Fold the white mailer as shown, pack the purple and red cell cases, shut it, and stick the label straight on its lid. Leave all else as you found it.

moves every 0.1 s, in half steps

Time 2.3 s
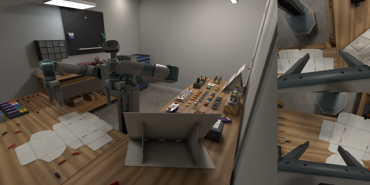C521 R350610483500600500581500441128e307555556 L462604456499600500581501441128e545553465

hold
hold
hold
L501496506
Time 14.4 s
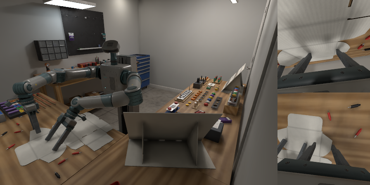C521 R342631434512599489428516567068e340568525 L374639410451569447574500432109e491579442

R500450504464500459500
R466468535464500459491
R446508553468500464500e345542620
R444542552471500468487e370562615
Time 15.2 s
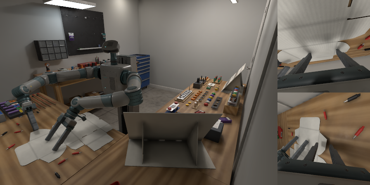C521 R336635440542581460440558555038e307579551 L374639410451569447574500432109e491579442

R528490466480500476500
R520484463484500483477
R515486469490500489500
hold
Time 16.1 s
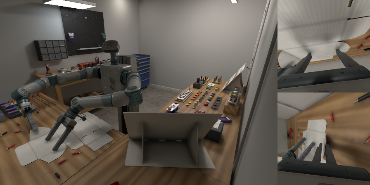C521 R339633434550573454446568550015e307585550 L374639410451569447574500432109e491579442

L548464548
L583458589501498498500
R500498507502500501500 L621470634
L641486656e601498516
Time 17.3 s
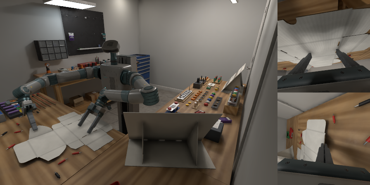C521 R340629435546573449441568544002e304583554 L407639447451568445575500433109e515580446

R545380568435444533500
R562378590430426537500
R576390609428408547500
R584410618429398557500
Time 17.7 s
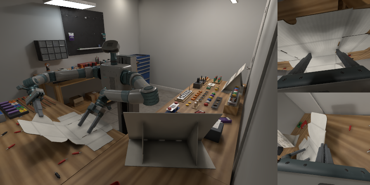C521 R347611446550561438421561496003e294582569 L407639447451568445574500433109e515580446

R580440611438404562500
R570466593449418560500
R558482576456432555500
R555492570459436555500
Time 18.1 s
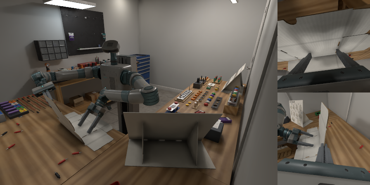C521 R358604460557558442419527448002e291584577 L407639447451568445575500433109e515580446

R567504577449432567500
R581518590439424582500e490486520
R591540596435428594500
R592556595437440597500
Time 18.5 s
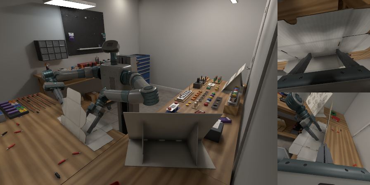C521 R370605474554561442448470420002e289584582 L407639447451568445574500433109e515580446

R569550571455462573500
R536534537479480541500
R491500488517498496500e510524476
R453470450547508459500e518546457
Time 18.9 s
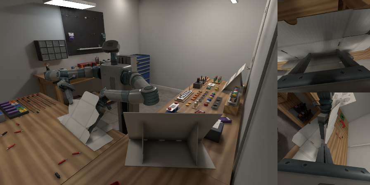C521 R378610482545564437474442423002e288583583 L407639447451568445574500433109e514580446

R426458421566518435500e527548437
R413466406574526426500
R406478397578532428500 L506526499
R406498397579536434500 L506502499e496480500
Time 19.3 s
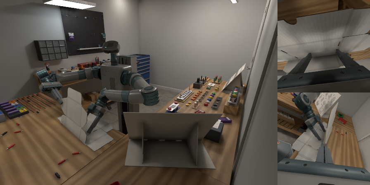C521 R366603470565562456453487413002e293591573 L407639447451568445574500433109e515581446

R412514403577536440500 L506478499e497466501
R437518430559528459500 L506472499
R465514462535518477500
hold
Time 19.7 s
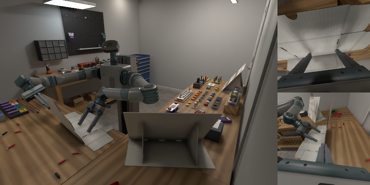C521 R354605457576556466443530423002e299591562 L407636446453570447575500433109e515577446

hold
hold
hold
hold
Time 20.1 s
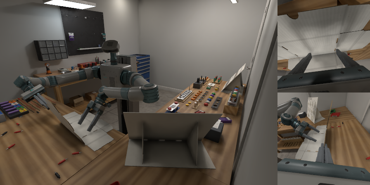C521 R354605457576556465442532425002e299591562 L408635447453570447575500433109e515576446

R502498501502500501500
L499500502
hold
R501500503 L500500500
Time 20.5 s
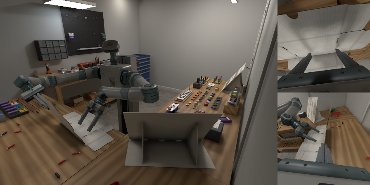C521 R354605457575556466442532425002e299591562 L408636447453571447575500433109e515576446

hold
hold
hold
R486500510502498501500 L476502520511498490500
R471500520 L453504537523496482500
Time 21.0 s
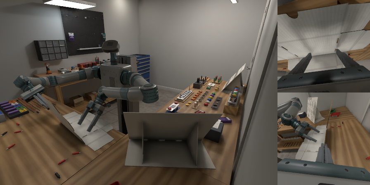C521 R354605457576556466442532425002e299591562 L406636447454573449575500434109e514576446

R448500534502496501500 L430504553533496473500
R429500546500494500500 L423504560535494470500
R413498557500492500500 L423502563535494470500
R406498564499492502500 L425504564537494471500
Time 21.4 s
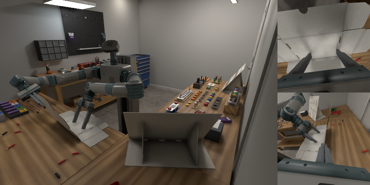C521 R342605464576556469444533424002e296591566 L394637456469587463577500436109e493569443

R398498569499492502500 L425504564537494471500e366472506
R398498569500492500500 L423504563538494469500
R400498565500492500500 L423504563537494471500
R412498558500492500500 L424504561537494471500
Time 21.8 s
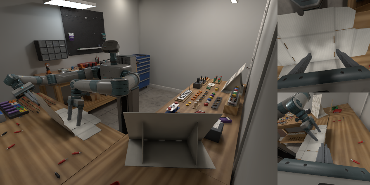C521 R326605474578556472448533421002e293590573 L382638466485597481579500439109e472565444

R428498547 L424504561537494471500
R446498537500494500500 L429508557536496473500
R468498525 L448528543526496481500
R484498514502498501500 L472548525
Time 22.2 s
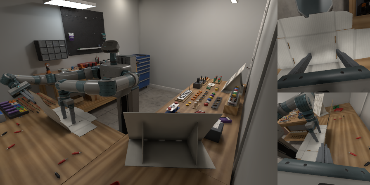C521 R317605480579556474450533420002e292589575 L371640474500600499581500441109e453567448

R492496514508506498500 L494546510
R488494519518512494530
R470492540518512494500 L503534502
R458492563513508498500
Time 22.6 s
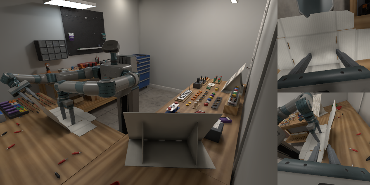C521 R315605484578556474447539425032e291589577 L371641474499600499581500441108e451569449

R482496590507502511500
R518502608506498525500
R560514612508494540500
R591524608509490553509
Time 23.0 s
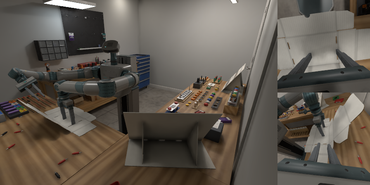C521 R317605500570567476442534426037e285588592 L371641474500600499581500441108e451569449

R613534599511488561500e484458563
R628542589513488567506
R635552579512488568500
R638560574512488568506
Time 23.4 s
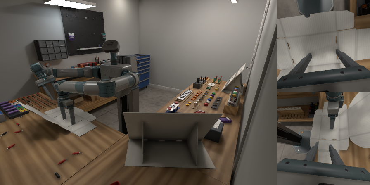C521 R337612514542589485437517424053e283581601 L371641474500600499581500441108e451569449

R637570564512488568500
R633580555513488570505
R618588541510490563500
R597594525508490552500e558482354
